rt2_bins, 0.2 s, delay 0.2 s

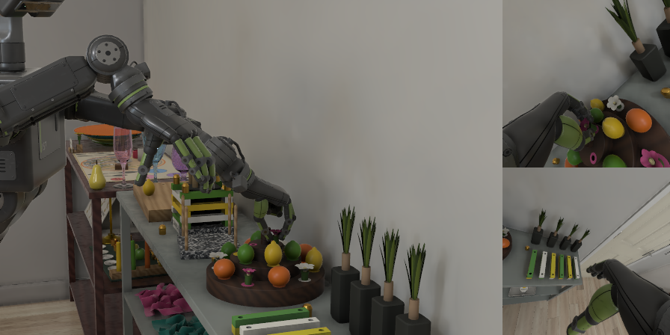R 433 -454 318, 0 0 -100, 98 -22 0, 96, tips 15 -12 123, 21 106 124, 4 106 125, -13 107 122, -28 104 102. L 603 -84 125, 10 19 -98, -95 -27 -15, 10, tips 15 -33 124, 23 -57 125, 7 -60 125, -10 -43 56, -22 -42 51. Base. Camera 584 -1655 580, -2 98 -19, 100 2 1

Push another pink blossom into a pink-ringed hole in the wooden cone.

0 128 128 128 128 128 128 0 128 128 128 128 128 128 128 128 128 128 128 128 128 128 128 128 129 125 128 128 128 255 128 128 128 128 128 128 128 128 128 128 128 128 128 128 128 128 128 128
